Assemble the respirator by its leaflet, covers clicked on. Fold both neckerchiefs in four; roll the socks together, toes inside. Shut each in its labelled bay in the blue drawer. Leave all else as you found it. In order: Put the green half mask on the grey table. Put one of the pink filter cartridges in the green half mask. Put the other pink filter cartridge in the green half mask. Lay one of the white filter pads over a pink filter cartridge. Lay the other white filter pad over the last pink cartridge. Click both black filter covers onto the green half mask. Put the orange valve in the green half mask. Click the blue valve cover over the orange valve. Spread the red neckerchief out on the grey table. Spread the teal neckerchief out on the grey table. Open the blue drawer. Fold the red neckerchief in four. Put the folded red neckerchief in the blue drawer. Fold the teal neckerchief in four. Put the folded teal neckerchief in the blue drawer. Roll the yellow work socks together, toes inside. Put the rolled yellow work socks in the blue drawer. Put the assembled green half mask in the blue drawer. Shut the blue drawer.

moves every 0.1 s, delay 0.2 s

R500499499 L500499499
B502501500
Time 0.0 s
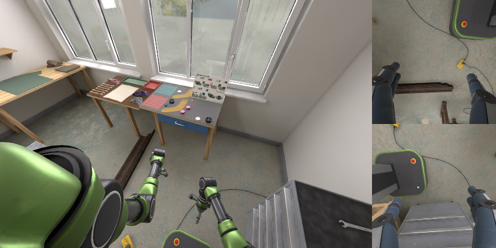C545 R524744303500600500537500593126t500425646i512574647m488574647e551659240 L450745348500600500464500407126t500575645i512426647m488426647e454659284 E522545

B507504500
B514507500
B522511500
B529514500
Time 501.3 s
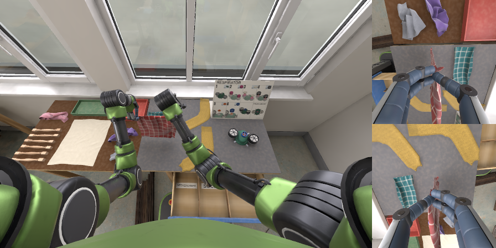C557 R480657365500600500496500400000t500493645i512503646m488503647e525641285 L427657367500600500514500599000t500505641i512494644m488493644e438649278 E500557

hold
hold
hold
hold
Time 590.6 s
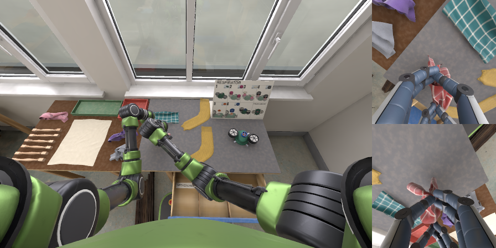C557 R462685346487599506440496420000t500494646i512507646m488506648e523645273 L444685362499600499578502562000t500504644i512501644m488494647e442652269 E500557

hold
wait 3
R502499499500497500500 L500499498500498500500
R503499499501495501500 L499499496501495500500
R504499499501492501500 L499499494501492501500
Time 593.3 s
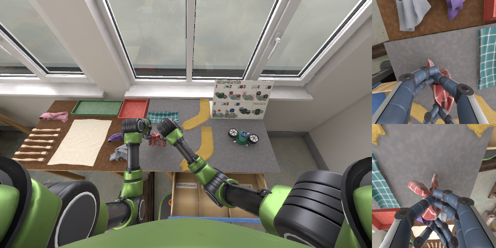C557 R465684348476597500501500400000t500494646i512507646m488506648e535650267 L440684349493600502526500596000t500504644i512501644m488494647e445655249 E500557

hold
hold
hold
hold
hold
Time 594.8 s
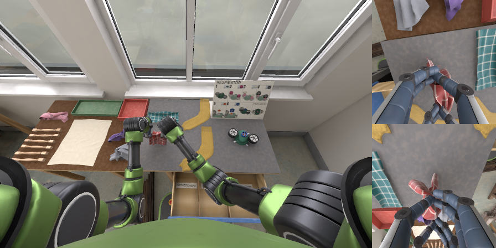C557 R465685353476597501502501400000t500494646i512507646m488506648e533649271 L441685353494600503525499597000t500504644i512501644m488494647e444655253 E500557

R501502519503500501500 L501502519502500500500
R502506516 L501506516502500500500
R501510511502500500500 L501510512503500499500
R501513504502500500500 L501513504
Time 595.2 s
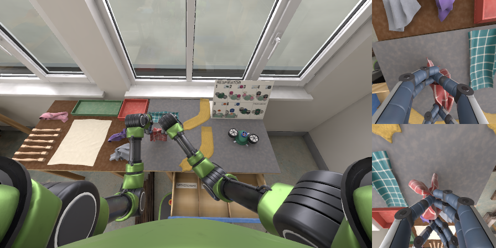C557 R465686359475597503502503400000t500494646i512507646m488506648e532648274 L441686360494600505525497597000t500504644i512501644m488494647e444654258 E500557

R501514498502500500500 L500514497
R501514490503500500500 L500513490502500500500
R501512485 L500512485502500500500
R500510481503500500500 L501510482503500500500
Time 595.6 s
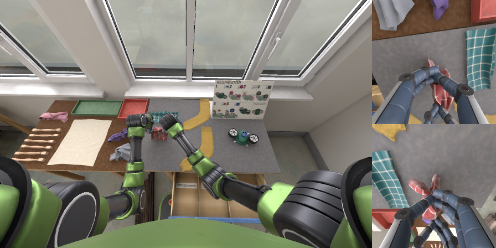C557 R465691362476597505502505400000t500494646i512507646m488506648e532648274 L441691363495600507526495596000t500504644i512501644m488494647e444655257 E500557

R500510480 L501510480
R500511481502500500500 L500510480502500500500
R500512482 L500511481502500499500
R500512482502500501500 L500512482502500499500
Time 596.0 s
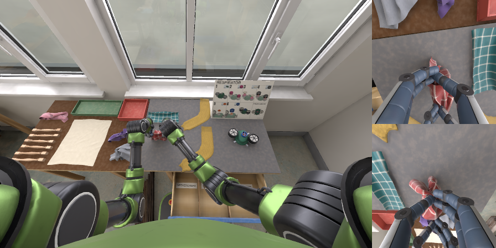C557 R465695355476597507502508400000t500494646i512507646m488506648e535650268 L441695356495599509525492596000t500504644i512501644m488494647e445655248 E500557

R500513482502500500500 L500513482502500499500
R500513482502500500500 L500513482502500500500
R500513482502500500500 L500513482502500500500
R501513482 L500513483502500500500
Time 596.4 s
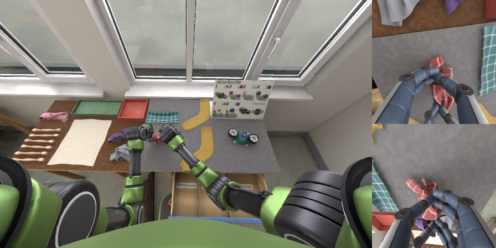C557 R465699350476597509502510401000t500494646i512507646m488506648e538652263 L441699350496599511525490596000t500504644i512501644m488494647e445655240 E500557

R501513482502500500500 L500513483
R500513483502500500500 L500513482502500500500
R500513483502500500500 L500513482502500500500
R500514483502500500500 L500513482502500499500
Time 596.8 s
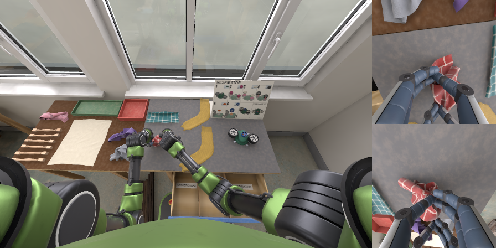C557 R465704344476596511502512401000t500494646i512507646m488506648e541653259 L441704345496599513525488596000t500504644i512501644m488494647e446654234 E500557

R500513482502500501500 L500513483502500499500
R501514482502500501500 L500513483
R500513483502500500500 L501514483502500500500
R500512484502500500500 L500513484502500500500
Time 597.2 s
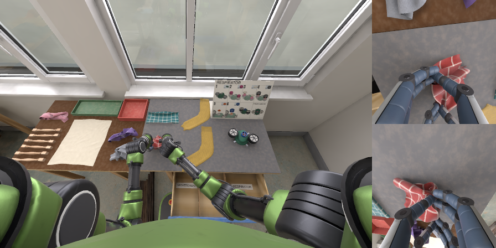C557 R464708338475596514502515401000t500494646i512507646m488506648e543654255 L440708339497599516525486596000t500504644i512501644m488494647e447653227 E500557

R500511486 L500512485
R500509488501500500500 L500509488
R501507491501500500500 L500506491501500500500
L501503494
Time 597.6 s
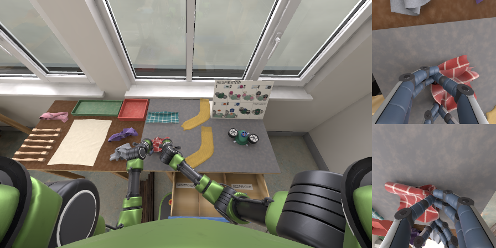C557 R464713334475596516502517401000t500494646i512507646m488506648e545654253 L440713334497598517525484595000t500504644i512501644m488494647e448652222 E500557

L501501497
hold
R500500499
hold
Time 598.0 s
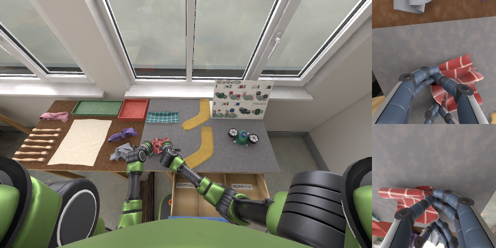C557 R464714332475596516502517402000t500494646i512507646m488506648e546655252 L440714333498598518525483595000t500504644i512501644m488494647e448652221 E500557

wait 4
R500500499
hold
hold
Rt500512494i500494497m500489495
Rt500501497i500502499m500500497
Rt500488499i500511500m500511498
Rt500483500i500514501m500515499
Rt500484501i500513501m500515500
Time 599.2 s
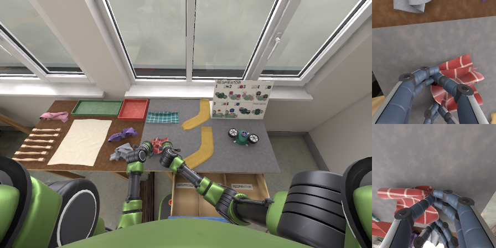C557 R464714332475596516502517402000t500494645i512508646m488507647e546654253 L440714333498598518525483595000t500504644i512501644m488494647e448652221 E500557

Rt500492501i500506501m500508501
Ri500502500
hold
hold
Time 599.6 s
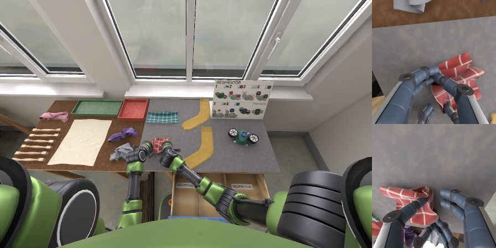C557 R464714332475596516502517402027t500478646i512521647m488522647e546654252 L440714333498598518525483595000t500504644i512501644m488494647e448652221 E500557

hold
hold
R501498499
R502497499
R504496499
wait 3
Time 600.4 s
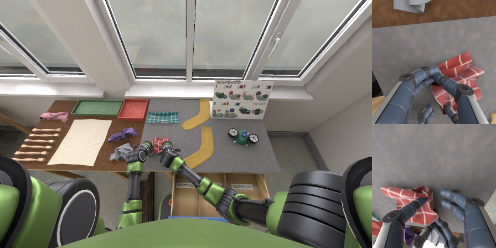C557 R465714332475596516502517402027t500478646i512521647m488522647e546655252 L440714333498598518525483595000t500504644i512501644m488494647e448652221 E500557

hold
R503497500 L499493501499502500500
R505494500 L499485502497504500500
R508491500 L498477504496507500500
R510490500 L498472506495510500500
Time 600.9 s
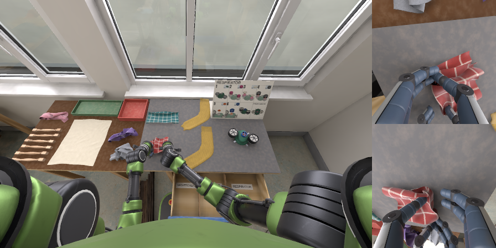C557 R466713332475596516502517402027t500478646i512521647m488522647e547655252 L440712333498599517527484595000t500504644i512501644m488494647e448652222 E500557

R512489500 L499470508495512501500
R512488500 L500469510496513502500
R513488501 L502471510498514503500
R513488501 L503473511499514504500
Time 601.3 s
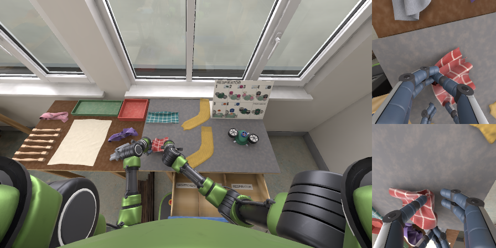C557 R469710332475596516502517402027t500478646i512521647m488521647e549655250 L440704335499599512537489592000t500504644i512501644m488494647e448654228 E500557

R514489502 L503476511500514505500
R515490502499501499500 L504476512500514505500
R515491502 L504477511500514505500
R514490503499501499500 L504477511501514505500
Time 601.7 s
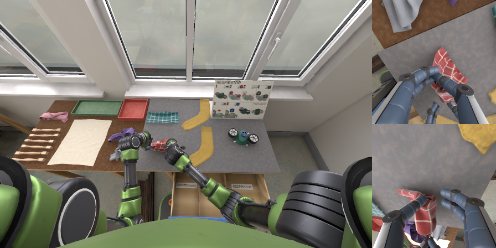C557 R473706333475596516502517402027t500478646i512521647m488521647e551655248 L440695339496599512552492585000t500504644i512501644m488494647e447655234 E500557

R514491503499501499500 L504478511501514505500
R514491503498501499500 L504478511501514504500
R514491503 L504478511501514504500
R515491503498501499500 L504477511501514504500
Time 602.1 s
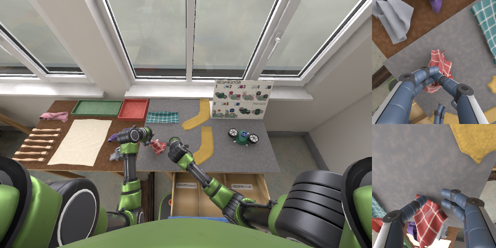C557 R478703334477596515501516401027t500478646i512521647m488521647e553655248 L441688343492599513566495575000t500504644i512501644m488494647e446655240 E500557

R515492503 L505477511502513504500
R515493504498501499500 L505477511503513504500
R515493504498501499500 L505477511503514504500
R515493505498501498500 L505478510504514503500
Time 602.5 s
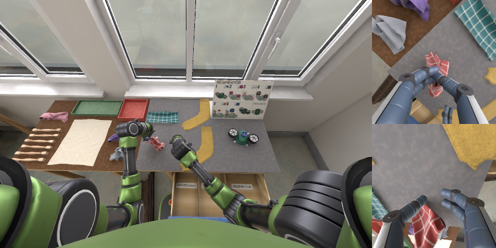C557 R483700335478597513500513401027t500478646i512521647m488521647e554655247 L443681347490598517577497563000t500504644i512501644m488494647e445655247 E500557

R515493505498501498500 L505478510504514503500
R515493505498501498500 L506478509505513502500
R515493504498502499500 L506478509505513502500
R516494504498502499500 L506478509506513501500
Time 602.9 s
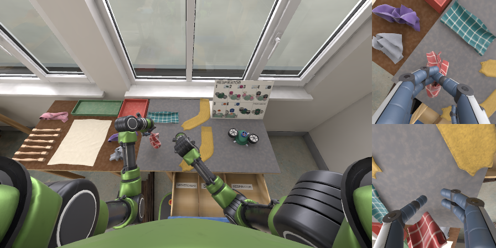C557 R488698337479597511499511401027t500478646i512521647m488521647e553655247 L444673351489597523587498550000t500504644i512501644m488494647e444655252 E500557

R516494505498501499500 L506478508506514501500
R516494505498501498500 L506478509506514501500
R515493505498501498500 L506478509506514502500
R515494505497501498500 L505478509505513502500
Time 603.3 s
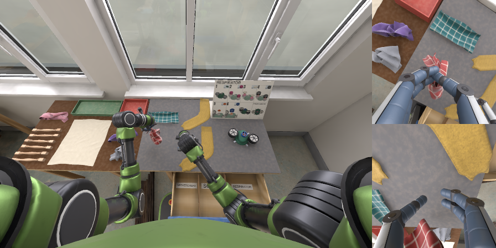C557 R493696339481598509498508400027t500478646i512521647m488521647e554655247 L446666355492595531594497535000t500504644i512501644m488494647e443655256 E500557

R515494504497501499500 L506478509505513501500
R515494504498502499500 L505479509505513501500
R515493504498502499500 L506479509506514501500
R515493505498502498500 L506479508506514502500
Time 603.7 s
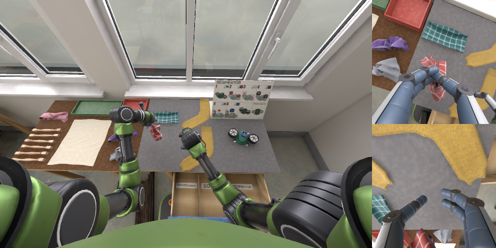C557 R498694341483598506497505400027t500478646i512521647m488521647e553655248 L448658358496592538598497520000t500504644i512501644m488494647e443654262 E500557

R515493505498501498500 L506478509506513502500
R515494505498501498500 L505478509506513502500
R514495504498501499500 L505480508505512501500
R513495504498501499500 L504482507505511501500
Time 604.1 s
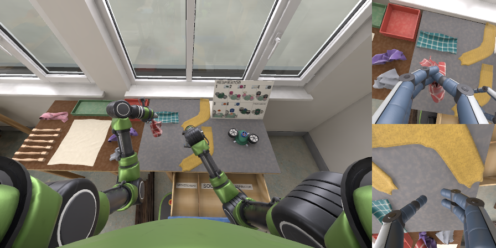C557 R503692342485599504495503400027t500478646i512521647m488521647e553655249 L450651362500589545600498504000t500504644i512501644m488494647e442652268 E500557

R511496503 L504485505504509501500
R508496502499501499500 L503489504503507501500
L502493502
hold
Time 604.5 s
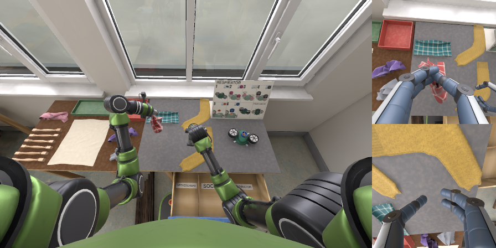C557 R507691344486599502494501400027t500478646i512521647m488521647e552655250 L452646364505587549600499491000t500504644i512501644m488494647e441651272 E500557

R501499499
hold
hold
hold
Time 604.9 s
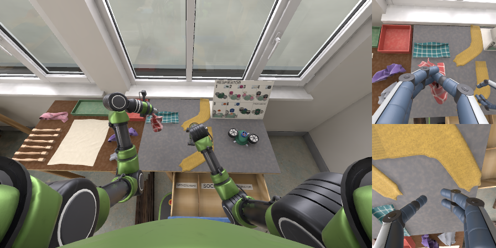C557 R508690344486599501493500400027t500478646i512521647m488521647e552655250 L452645365506586550599500489000t500504644i512501644m488494647e441651273 E500557

hold
hold
R501500499 L504503498499500500500
L508509498498500500500
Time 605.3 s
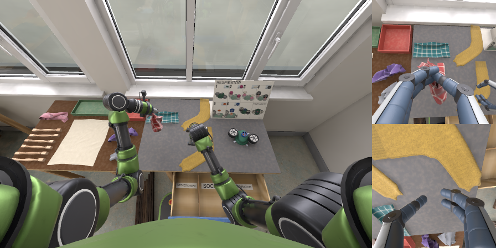C557 R508690344486599501493500400027t500478646i512521647m488521647e552655250 L452645365506586550599500489000t500504644i512501644m488494647e441651273 E500557

R502500500 L513515497496500500500
R503499500 L517519496495499501500
R503499500 L519522495495499501500
R503499500 L520524495495499501500
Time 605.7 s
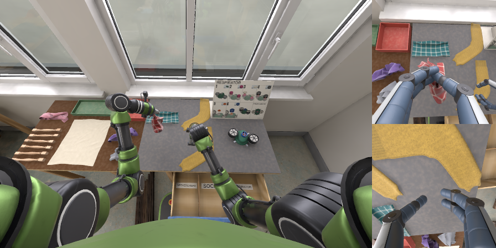C557 R508691344486599501493500400027t500478646i512521647m488521647e552655250 L455648364506588547599499489000t500504644i512501644m488494647e442651271 E500557

R503500500 L520524495495499500500
R503500500 L521525495494499500500
R503500500 L521525495494498500500
R503499500 L521525495494499501500
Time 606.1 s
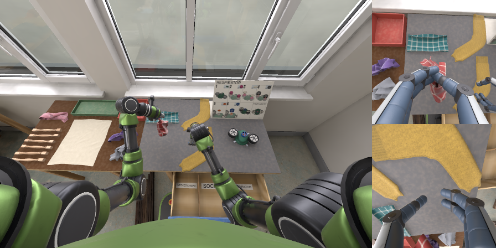C557 R509691344486599501493500400027t500478646i512521647m488521647e552655250 L461656363504591542600500490000t500504644i512501644m488494647e444652268 E500557

R504499500 L520525495494499501500
R504499500 L519526495494499501500
L514527495494498500500
R503500500 L508529496493497500500
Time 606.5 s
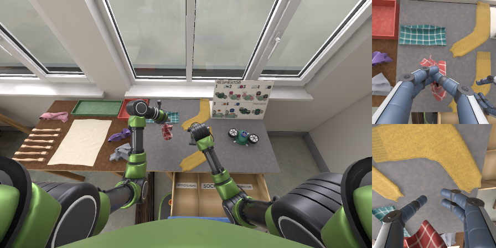C557 R510691345486599501493500400027t500478646i512521647m488521647e553655250 L468665362503594535600500492000t500504644i512501644m488494647e446653267 E500557

R503500500 L500530497493496500500
R503500500 L493529498493496501500
R503499500 L485526499493495502500
L480523500494494503500
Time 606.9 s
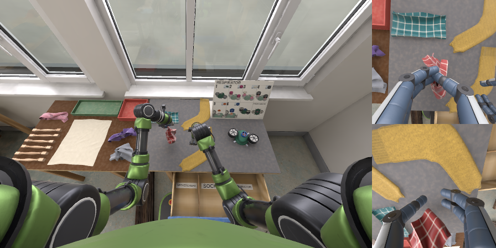C557 R511691345486599501493500400027t500478646i512521647m488521647e553655250 L470676360501596527600500496000t500504644i512501644m488494647e446653266 E500557

R503499500 L477521500494492503500
R503499500 L475520500494492503500
R503499500 L474520500494492503500
R503499500 L475520501494492504500
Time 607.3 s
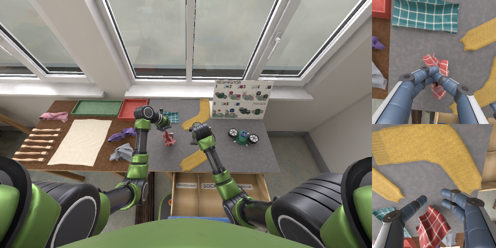C557 R512691345486599501493500400027t500478646i512521647m488521647e553655250 L463684360497598519600503503000t500504644i512501644m488494647e445653266 E500557

R503500500 L476522501495491504500
R503500500 L479523501495490503500
R503500500 L480524500495490503500
R503499500500499500500 L480524501495490502500
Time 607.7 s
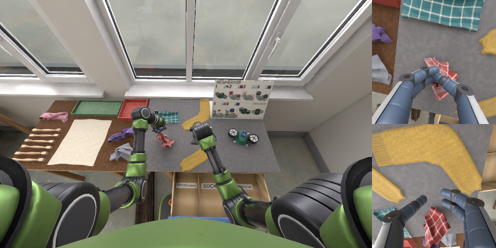C557 R513691346486599501493500400027t500478646i512521647m488521647e553655250 L454692361491599511599508514000t500504644i512501644m488494647e444653267 E500557

R503499500 L480525501495490502500
R503499500 L480525501495490502500
R503500500500500500500 L481526501495490503500
R503500500 L481525501495491503500
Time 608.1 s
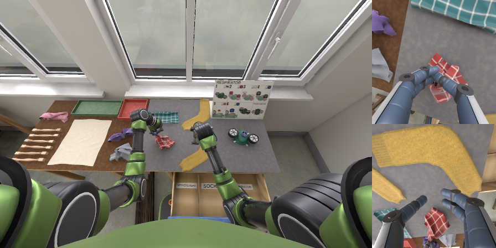C557 R514691346486599501494500400027t500478646i512521647m488521647e553655250 L448700361488599504597511524000t500503644i512501644m488494647e443652269 E500557

R503500500 L482523501496491502500
L484520500497492502500
R502499500 L487517500497493502500
L490513500498495502500
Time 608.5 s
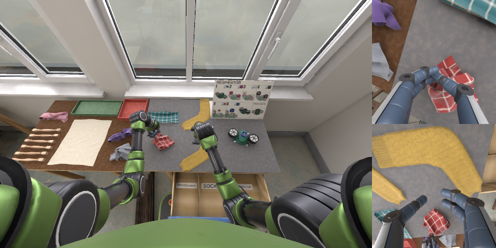C557 R515691346486599501494500400027t500478646i512521647m488521647e553655250 L441709362485599497593515534000t500503644i512501644m488494647e442651272 E500557

L494507500499497501500
hold
hold
hold
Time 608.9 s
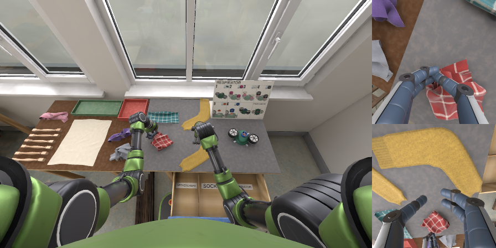C557 R516691346486599501494500400027t500478646i512521647m488521647e553655250 L438713362484598494591517538000t500503644i512501644m488494647e441651273 E500557

hold
Lt500478486
R501500499 Lt500487492i500506496m500513493
Lt500504499i500490501m500497498
Lt500517502i500480502m500486500
Lt500520502i500480502m500484500
Lt500517502m500486501
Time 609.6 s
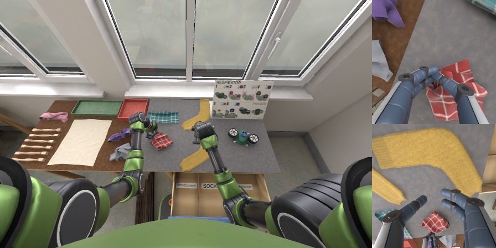C557 R516691346486599501494500400027t500478646i512521647m488521647e553655250 L438713362484598494591517538000t500508644i512493645m488491646e441651273 E500557

R500499499 Lt500507500m500494500
Lt500501500
hold
hold
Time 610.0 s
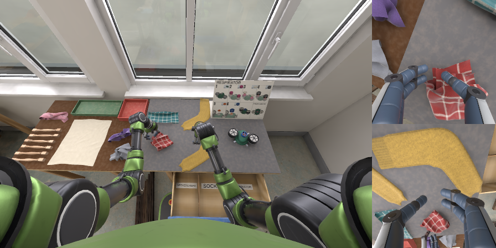C557 R516691346486599501494500400027t500478646i512521647m488521647e553655250 L438713362484598494591517538027t500523645i512479647m488479647e441651273 E500557

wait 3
L499498499
L498496499
L497494499
L496492499
L497493499
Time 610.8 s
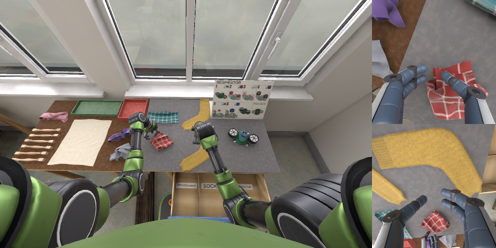C557 R516691346486599501494500400027t500478646i512521647m488521647e553655250 L437712362484598494591517538027t500523645i512479647m488479646e441651273 E500557

hold
hold
hold
L500496500500498499500
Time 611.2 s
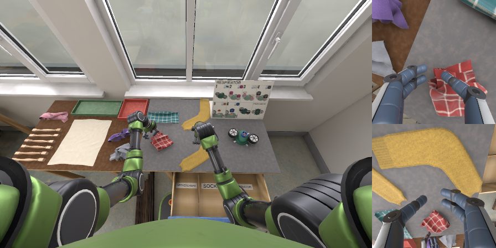C557 R516691346486599501494500400027t500478646i512521647m488521647e553655250 L437711362484598494591517538027t500523645i512479647m488479646e441651273 E500557

L500492501501495498500
L500487501501493497500
L500484501502491496500
L501483502502490496500
L502484502502489496500
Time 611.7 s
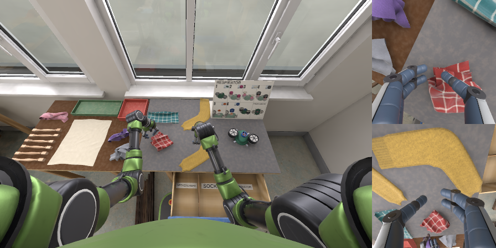C557 R516691346486599501494500400027t500478646i512521647m488521647e553655250 L437707362488599494588513546027t500523645i512479647m488479646e441651272 E500557

L504486503502488496500
L505489503502488497500
L507493503502488497500
L509496503502488498500
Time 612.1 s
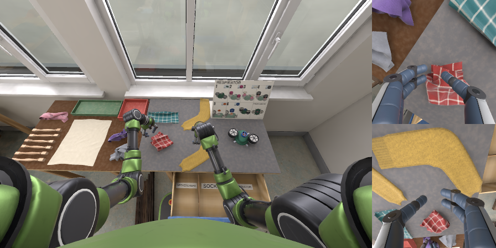C557 R516691346486599501494500400027t500478646i512521647m488521647e553655250 L438703364493600495582509557027t500523645i512479647m488479646e441651271 E500557

L510498503502488498500
L510499503503488498500
L510500503503488498500
L511500502502487499500
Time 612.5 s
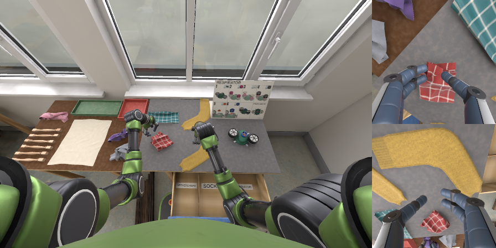C557 R516691346486599501494500400027t500478646i512521647m488521647e553655250 L441702365496600496573506568027t500523645i512479647m488479646e441652270 E500557

L511499502502487499500
L511499503502488499500
L510499503502489498500
L509500503502490498500
